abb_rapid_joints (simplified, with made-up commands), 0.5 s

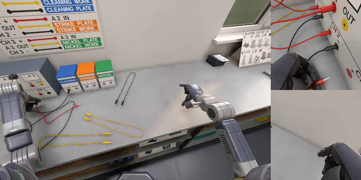R joints 84 36 -79 113 35 -48 12, 536 -275 108, 47 15 -87, 88 0 48, 72, tips 15 -12 123, 16 105 124, 6 44 74, -10 40 66, -21 39 60. L joints 56 50 -25 63 8 -84 87, 521 611 40, 51 -16 -84, 29 -89 35, 0, tips 19 -35 106, 19 -56 108, 6 -44 66, -10 -42 58, -22 -41 53. Torso joints 499. Base. Head 0 46. Camera 114 1 581, 70 0 -72, 0 -100 0
T_ROB_R: MoveAbsJ [84.4,35.9,-79.0,112.6,35.1,-48.3,12.5], v10, fine, tool0;
T_ROB_R: g_MoveTo 71.8;
T_ROB_R: Set_thumb [15.1,-12.3,123.0];
T_ROB_R: Set_index [15.6,105.5,123.8];
T_ROB_R: Set_middle [6.1,43.6,74.2];
T_ROB_R: Set_ring [-9.9,40.5,66.1];
T_ROB_R: Set_little [-21.1,38.9,60.1];
T_ROB_L: MoveAbsJ [55.9,50.1,-25.4,63.2,7.7,-84.2,87.5], v10, fine, tool0;
T_ROB_L: g_MoveTo 0.0;
T_ROB_L: Set_thumb [18.6,-35.3,106.5];
T_ROB_L: Set_index [18.8,-56.3,107.9];
T_ROB_L: Set_middle [6.4,-44.3,65.6];
T_ROB_L: Set_ring [-10.2,-41.9,58.2];
T_ROB_L: Set_little [-21.7,-41.0,52.8];
Set_torso [498.8];
Set_base [0.0,0.0,0.0];
Set_head [0.0,45.8];

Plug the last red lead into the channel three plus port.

T_ROB_R: MoveAbsJ [84.5,35.9,-79.1,112.6,35.1,-48.4,12.4], v10, fine, tool0;
T_ROB_R: g_MoveTo 71.3;
T_ROB_R: Set_thumb [14.9,-12.0,123.1];
T_ROB_R: Set_index [15.8,105.6,124.2];
T_ROB_R: Set_middle [6.2,43.5,74.7];
T_ROB_R: Set_ring [-9.5,40.5,66.7];
T_ROB_R: Set_little [-20.8,38.9,60.0];
T_ROB_L: MoveAbsJ [51.7,55.8,-24.5,51.7,8.2,-79.2,88.5], v100, fine, tool0;
T_ROB_L: g_MoveTo 0.4;
T_ROB_L: Set_thumb [18.6,-40.3,104.4];
T_ROB_L: Set_index [19.5,-51.3,104.8];
T_ROB_L: Set_middle [6.4,-45.3,63.6];
T_ROB_L: Set_ring [-10.2,-42.8,56.2];
T_ROB_L: Set_little [-21.7,-42.0,50.8];
Set_head [-0.1,45.9];
